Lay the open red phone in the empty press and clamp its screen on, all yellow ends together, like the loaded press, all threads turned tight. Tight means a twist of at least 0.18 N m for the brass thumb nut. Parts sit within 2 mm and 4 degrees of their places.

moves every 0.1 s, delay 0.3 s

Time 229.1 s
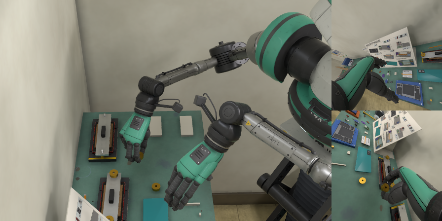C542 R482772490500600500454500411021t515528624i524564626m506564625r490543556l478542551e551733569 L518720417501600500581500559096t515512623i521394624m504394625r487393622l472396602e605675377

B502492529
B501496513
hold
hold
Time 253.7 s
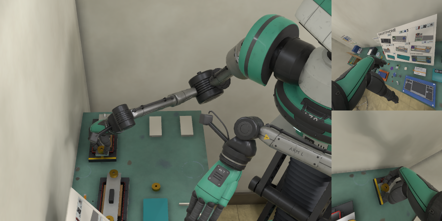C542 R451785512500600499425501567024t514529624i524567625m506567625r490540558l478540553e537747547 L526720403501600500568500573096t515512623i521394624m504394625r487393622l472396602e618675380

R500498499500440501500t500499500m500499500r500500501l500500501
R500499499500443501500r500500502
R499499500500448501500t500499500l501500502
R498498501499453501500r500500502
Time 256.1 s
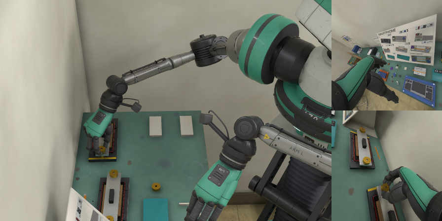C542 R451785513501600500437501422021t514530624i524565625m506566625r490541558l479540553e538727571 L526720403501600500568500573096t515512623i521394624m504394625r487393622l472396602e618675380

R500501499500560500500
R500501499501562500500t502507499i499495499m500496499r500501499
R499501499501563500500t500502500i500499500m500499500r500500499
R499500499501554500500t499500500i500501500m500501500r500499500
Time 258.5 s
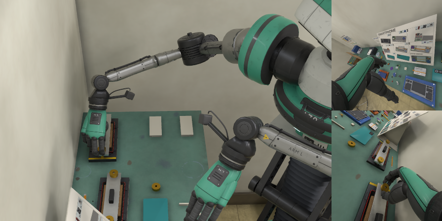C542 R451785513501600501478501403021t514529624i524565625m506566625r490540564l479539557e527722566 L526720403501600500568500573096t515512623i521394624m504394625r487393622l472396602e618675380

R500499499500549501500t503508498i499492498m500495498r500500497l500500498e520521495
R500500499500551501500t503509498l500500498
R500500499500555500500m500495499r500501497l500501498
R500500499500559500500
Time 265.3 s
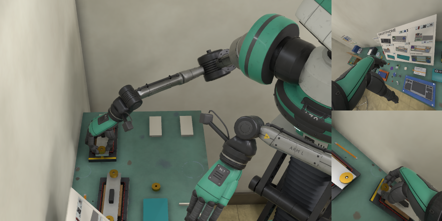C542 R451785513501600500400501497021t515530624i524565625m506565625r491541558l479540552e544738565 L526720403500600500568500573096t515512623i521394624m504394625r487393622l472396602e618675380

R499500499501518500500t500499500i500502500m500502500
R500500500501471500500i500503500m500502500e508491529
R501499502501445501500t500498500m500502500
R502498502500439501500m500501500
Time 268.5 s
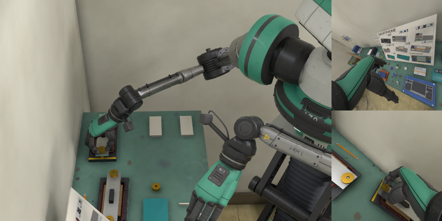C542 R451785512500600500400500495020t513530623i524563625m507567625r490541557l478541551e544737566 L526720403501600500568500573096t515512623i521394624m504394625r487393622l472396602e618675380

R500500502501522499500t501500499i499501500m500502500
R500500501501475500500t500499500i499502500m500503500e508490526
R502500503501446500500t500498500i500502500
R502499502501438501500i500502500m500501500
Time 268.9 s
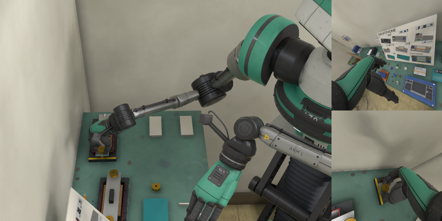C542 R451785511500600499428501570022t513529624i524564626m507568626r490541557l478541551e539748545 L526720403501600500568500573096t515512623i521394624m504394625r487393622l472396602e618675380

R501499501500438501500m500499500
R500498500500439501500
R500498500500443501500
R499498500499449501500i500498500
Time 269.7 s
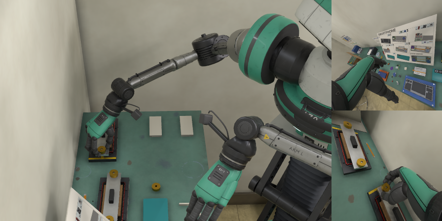C542 R451786513501600501427501432026t513527624i524567626m507569626r490541557l478541552e540727572 L526720403500600500568500573096t515512623i521394624m504394625r487393622l472396602e618675380

R498498500500451501500t502503500i500496499m500497499r500499508l501499507
R499498501500455501500t501508498i499495498m500496498r499500503l500500502
R499497501500472500500t501510497i499494498m500496498r500500497l500500497
Rr500500497l501500497
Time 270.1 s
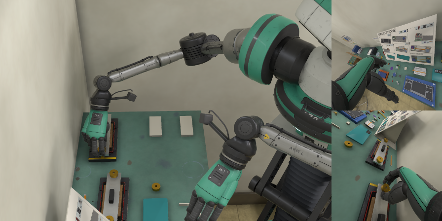C542 R451786513500600500490500401024t515527625i524565626m506567626r491540563l479540557e528723567 L526720403500600500568500573096t515512623i521394624m504394625r487393622l472396602e618675380

R500498501t499509498i499494499m500495499r500500497l501501498
Rr500500497l501501498
Rt498511497i499492498m500493498l500500498
R500498500500498500500t500520493i499487496m500489496r500501497l500500498
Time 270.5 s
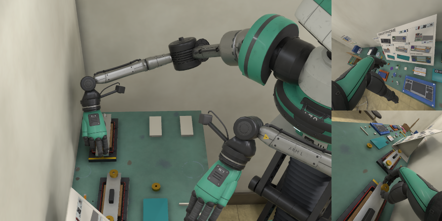C542 R451786513500600500523500403020t517530624i524564625m506566624r490540562l479540556e519721558 L526720403501600500568500573096t515512623i521394624m504394625r487393622l472396602e618675380

Rt500523491i498486495m499488495l500500498
R500498500500498501500t500525491i498485495m499487495
Rr500501498l500501498
hold
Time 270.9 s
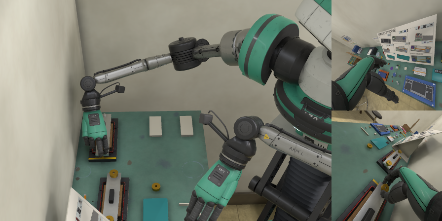C542 R451785513500600500525500403019t517531624i524563625m506565625r490540559l479540553e519721558 L526720403501600500568500573096t515512623i521394624m504394625r487393622l472396602e618675380

R500498501500503500500r499501499
R500498500500515500500
R500498500500527500500t499524490r499502499
R500498500499532500500
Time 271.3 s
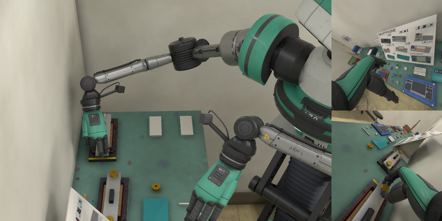C542 R451785513500600500525500403018t517531624i524563625m506564625r490541557l478541551e519721558 L526720403501600500568500573096t515512623i521394624m504394625r487393622l472396602e618675380

R499498500499532500500
R498498500499531500500t505524491i498489496m499485494
R498498500500531500500t508524491
R498498500500532500500
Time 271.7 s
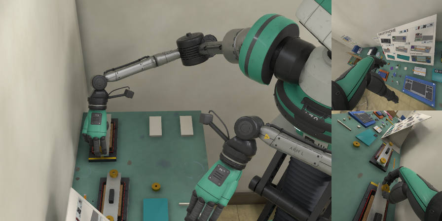C542 R452785513500600500495500400018t512531624i524561625m506566625r490543556l478541551e526722565 L526720403500600500568500573096t515512623i521394624m504394625r487393622l472396602e618675380

R498498500500532501500t512524492
R498498500499532501500
R498498500499529501500t515524491m500484493
R497498501499519501500
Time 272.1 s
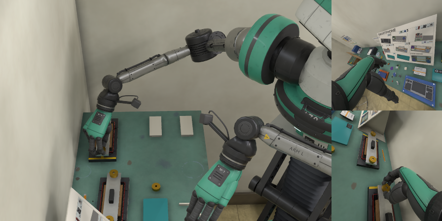C542 R452786513501600500448501415016t507532623i525559625m505566625r490543556l478541551e533722572 L526720403500600500568500573096t515512623i521394624m504394625r487393622l472396602e618675380

Rt518523492i496491497
hold
Rt520523492
R497498502501501500500t513517495i498494498m499489496
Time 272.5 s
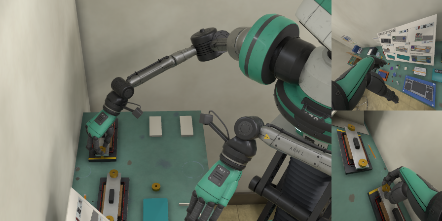C542 R452786512500600499424500435015t506532623i526558624m506566625r490543556l478541551e538723574 L526720403500600500568500573096t515512623i521394624m504394625r487393622l472396602e618675380

R497498502501499500500t504505499i499498499m500497499
R497498502500497500500t499500500i500501500m500501500
Rt499499500m500501500
R498498502500500501500t500499500i500502500m500502500
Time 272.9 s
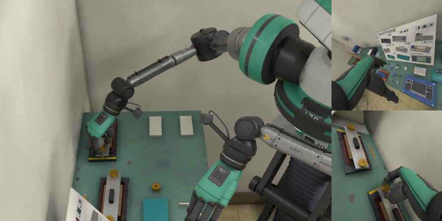C542 R452785512500600500424500435016t507531623i525559625m506566626r490543556l478541551e538723574 L526720403500600500568500573096t515512623i521394624m504394625r487393622l472396602e618675380

Rt500498500i500502500m500502500
R499500501500500500500t502494500i500507500m500505500r500499502l500499502
Rt506495501i500507500m500502500r500498504l500499503
Rt507496501i497507500m500500499r501497505
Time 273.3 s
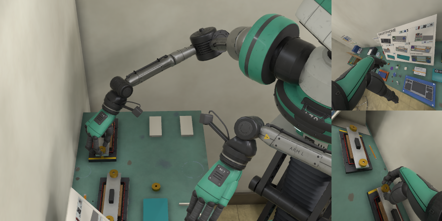C542 R452785512500600500426500432020t505529623i526561625m506568626r490543556l478541551e538722574 L526720403500600500568500573096t515512623i521394624m504394625r487393622l472396602e618675380

Rt506499501i498503500m500498500r500499506l501499505
Rt504500500m500498500
R501500500r500500504l500500503
Ri500499500l500500502
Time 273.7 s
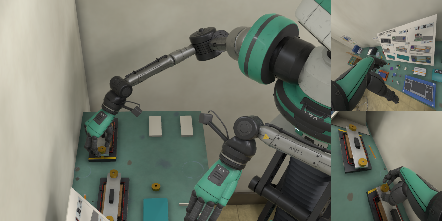C542 R451785513500600500426500432032t511524624i525570625m506571625r490540560l478540554e537722574 L526720403501600500568500573096t515512623i521394624m504394625r487393622l472396602e618675380

Rt501500500r500500502
Rr500500501
Rl500500501
Rm500499500
R500499500500499500500t500505500i500495500m500495500l501499501
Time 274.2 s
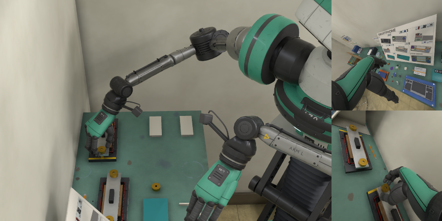C542 R451785513500600500426500432030t515524624i524569625m506569626r490540566l478540559e538722574 L526720403500600500568500573096t515512623i521394624m504394625r487393622l472396602e618675380

R500500500500498500500t500510500m500495500
R500500501500498500500t500504500i500495500m500494500
Rt500499500i500495500m500499499
R500500500t500502500i499499500m500498499
R500500500t501513497i499495498m500493497r500500499l500501499
R500500500500508500500t502523493i498491497m500489496r500500497l500500497
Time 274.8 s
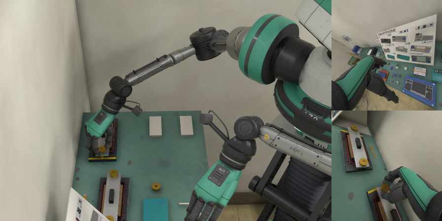C542 R451785513500600500428500431022t515528625i524565626m506566626r490540566l479539560e537722574 L526720403500600500568500573096t515512623i521394624m504394625r487393622l472396602e618675380

R501500500500522500500t502520493i499492497m500490496l501500497
R500500500500531500500i499491498m500489496r500500497l501500497
R500499500500532500500m499488496r500500497l501501497
R499499501500532500500t506520494i498491498m499486495
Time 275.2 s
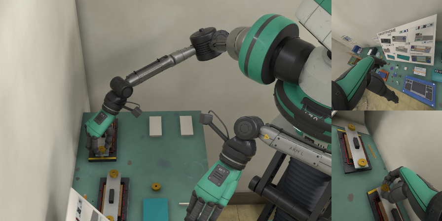C542 R451785513500600500422500437019t515530624i524563625m506565625r490540564l479539558e538723574 L526720403500600500568500573096t515512623i521394624m504394625r487393622l472396602e618675380

R499500501500532500500t508523492i498492497m498484493r500500497l500500498
R499500502500532500500t510525490i498492496m498482492r500500497l500500498
R499500503500532499500t513526490i498493497l500500498
R499499503500524499500t515525491r500501498l500501498
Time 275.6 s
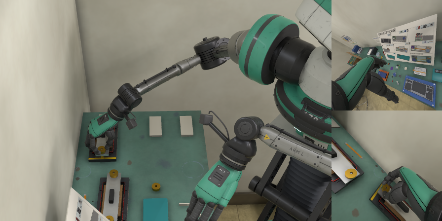C542 R452785512500600500404500473018t510531623i524560625m507567626r490540561l479540555e541730571 L526720403501600500568500573096t515512623i521394624m504394625r487393622l472396602e618675380

R499499503501512500500t517524491m499482492
R500499503501504500500t519525491r500501499
R500499504
Rt517525491l500501499
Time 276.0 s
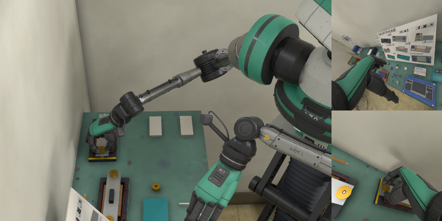C542 R451785511500600499401500515016t506532623i525559624m506567626r490540558l479540552e541737564 L526720403501600500568500573096t515512623i521394624m504394625r487393622l472396602e618675380

R500499504501500500500t510512497i498497499m500491497
R500499504501497500500t499500500i500500499m501500500l500500501e499495505
R500499504500497500500t500499500i500501500m500501500l500499501
R499500504500498499500t500498500i500502500m500501500
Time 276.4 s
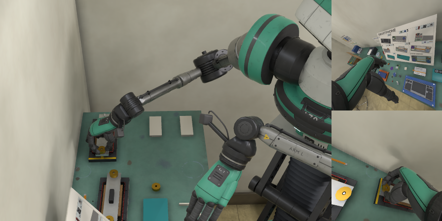C542 R451785511500600499401500515016t506533623i525559624m506567626r491541557l479541551e541738564 L526720403501600500568500573096t515512623i521394624m504394625r487393622l472396602e618675380

R500494503500502499500t501498500i500502500m499501500
R501485503501505500500t501497500i500503500m500503500
R509481496500505500500t504491500i499508500m500506499r500499504l501499502
R521481486500503500500t507492501i498509501m500504499l501499504
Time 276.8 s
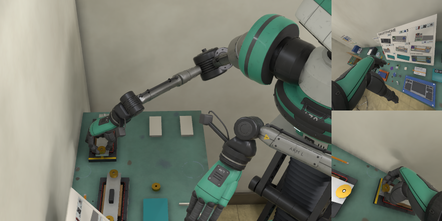C542 R451785512500600499401500511020t505530623i526561624m506569626r490541557l478541552e541736565 L526720403500600500568500573096t515512623i521394624m504394625r487393622l472396602e618675380

R534487476500502499500t507494501m500501499l500499503
R544494470t505498501r499501504e508506498
R548499467500501499500t503499501i499501500r500500504l500500502e508507497
R549501467500502500500r500500504e507509494
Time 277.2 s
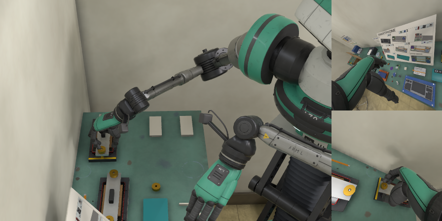C542 R457778509499600500402500518035t510523623i525570625m506574625r491540561l479539555e542737565 L526720403501600500568500573096t515512623i521394624m504394625r487393622l472396602e618675380

R549501467i500501500r500500502
R550501466500501499500t501500500r500500501l500500502
R545505469500501499500
R538514474500502499500
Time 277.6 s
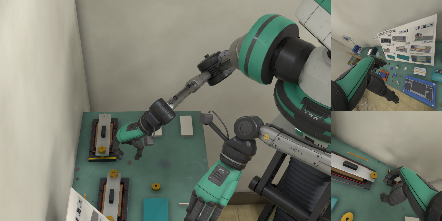C542 R477777495499600500402499520037t514521625i524572625m506573625r490540565l478539557e545740563 L526720403501600500568500573096t515512623i521394624m504394625r487393622l472396602e618675380

R526519482l501500501e505508490
R514520490
R506514496
R502507500
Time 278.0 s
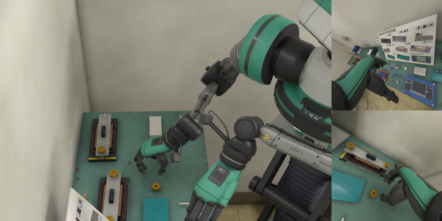C542 R493779484499600500403499522037t515521625i524572625m506573625r490540566l478539559e548746557 L526720403501600500568500573096t515512623i521394624m504394625r487393622l472396602e618675380

hold
hold
hold
hold
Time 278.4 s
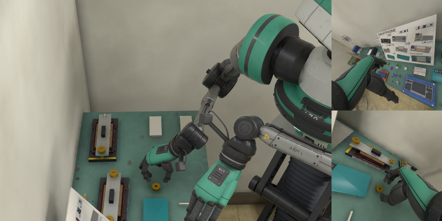C542 R497785481500600500403500523037t515521625i524572625m506573625r490540566l479539559e549747556 L526720403500600500568500573096t515512623i521394624m504394625r487393622l472396602e618675380

hold
R499499500
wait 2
R500501500
R500509499
R499518499
R499522499
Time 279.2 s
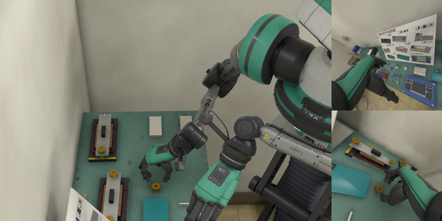C542 R497785481500600500403500523037t515521625i524572625m506573625r490540566l479539559e549747556 L526720403500600500568500573096t515512623i521394624m504394625r487393622l472396602e618675380

R500520499t500503500i500498500m500498500
R500513499t500509500i500492500m500492500
R500507500t500503500i500497500m500497500
Rt500506499i500498500m500498500r500500499l500500499
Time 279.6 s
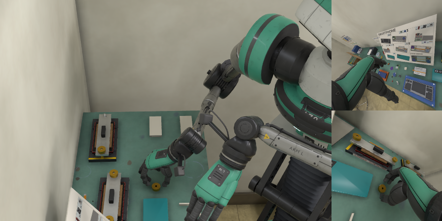C542 R497791481500600500403500523037t515521625i524572625m506573625r490540566l479539559e551748556 L526720403500600500568500573096t515512623i521394624m504394625r487393622l472396602e618675380

Rt501511497i499496499m500496498r500500497l500500497
R500501500t501513497i499494499m500494498
Rt501510498r500500497l501500497
Rr500500497l501501498
